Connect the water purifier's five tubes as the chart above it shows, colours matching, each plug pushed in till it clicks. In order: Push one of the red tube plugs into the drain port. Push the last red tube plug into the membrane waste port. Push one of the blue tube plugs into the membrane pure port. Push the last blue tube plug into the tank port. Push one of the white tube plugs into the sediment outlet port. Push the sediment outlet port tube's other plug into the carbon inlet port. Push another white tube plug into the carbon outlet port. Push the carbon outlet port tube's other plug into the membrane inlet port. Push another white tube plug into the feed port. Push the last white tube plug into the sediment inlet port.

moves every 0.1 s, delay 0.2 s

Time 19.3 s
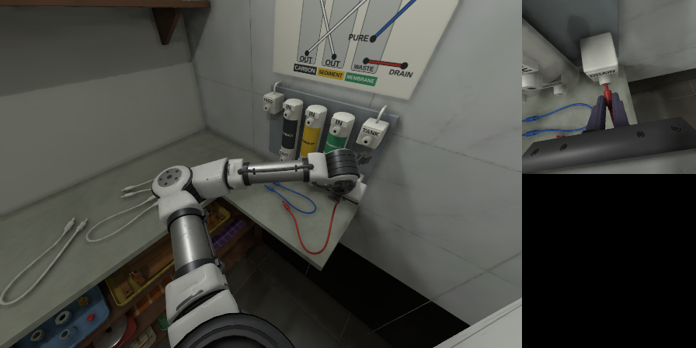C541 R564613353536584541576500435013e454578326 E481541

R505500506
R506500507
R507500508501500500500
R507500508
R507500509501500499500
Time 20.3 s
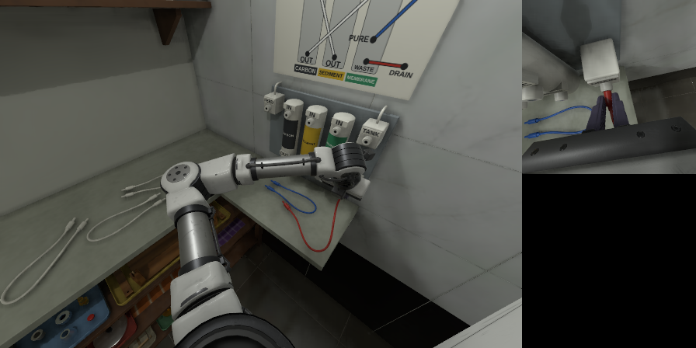C541 R565613355533586540576501435013e457577328 E481541

hold
R500501499
R499501498
hold
R499501498499500500500
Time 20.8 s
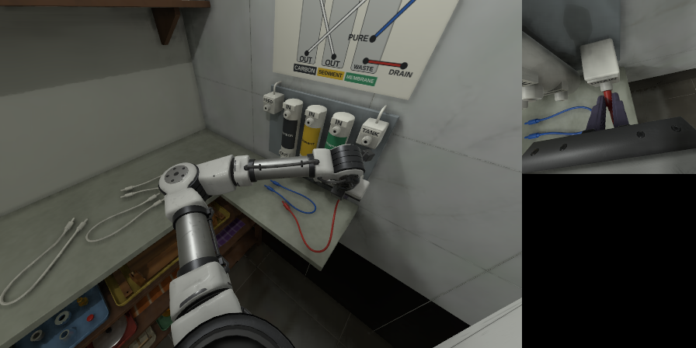C541 R565613355534585541576501435013e457577328 E481541

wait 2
R502501502
R505501505
R505501505
hold
R502501503
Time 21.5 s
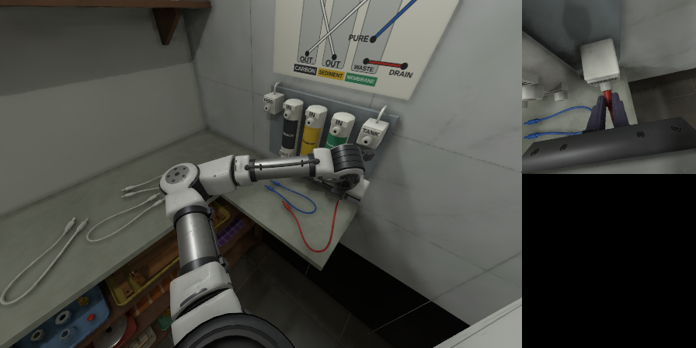C541 R566613356533586539576501435013e458577329 E481541

R501501501
R500501500
hold
hold
R501501500500500500517
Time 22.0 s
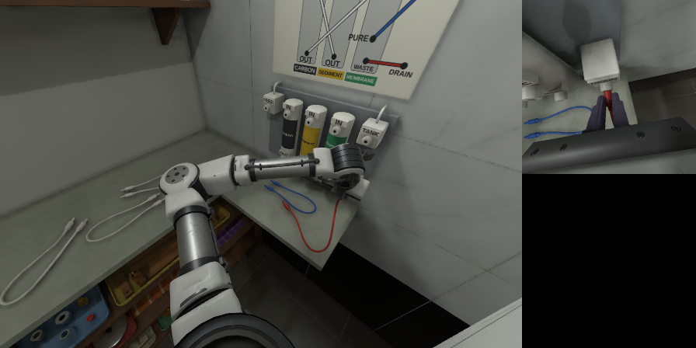C541 R565613355533585540576501435013e457578328 E481541

hold
hold
hold
hold
R500500500
R498495499
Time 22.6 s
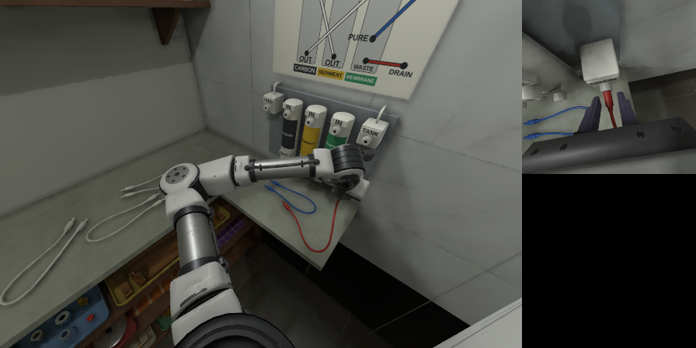C541 R566613355533585540576501435030e457578328 E481541

R494487495500499500500
R489482493500495500500e493486496
R485483495500490500500
R483488497500485500500
R481495500500480500500
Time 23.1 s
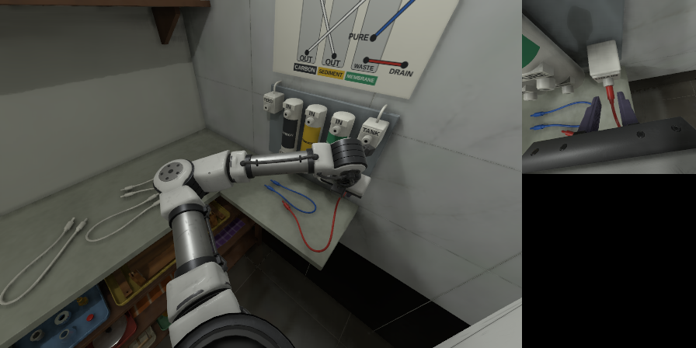C541 R561606353530585543581501441030e455572326 E481541

R479503503500476500500
R478508505500474500500
R478512505500474499500e502493500
R477516505501474499500
R474519505501473500500
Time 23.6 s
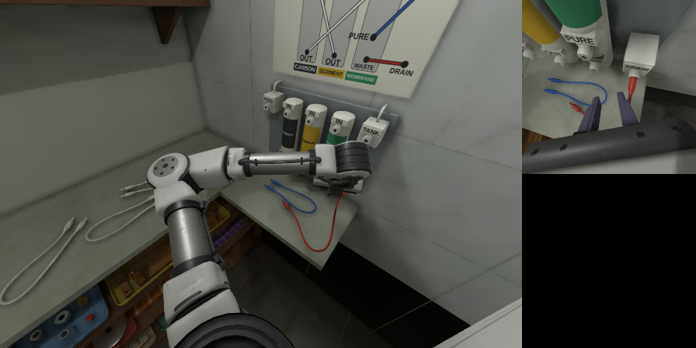C541 R550608354510585552598500482030e455569326 E481541

R472523504501473500500e499501500
R470525503501474500500e499492498
R469525502500475500500e498490497
R471526503500478500500e497486496
R476529505500483500500e496493497
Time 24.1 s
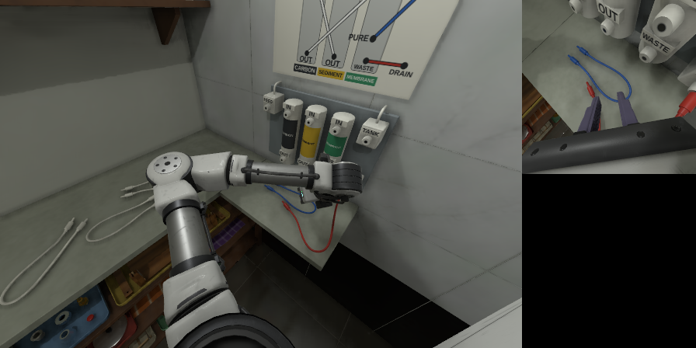C541 R534621356483583552595499531030e454568325 E481541

R483525506499489500500
R491520505499495500500
R496513503
hold
R500501500
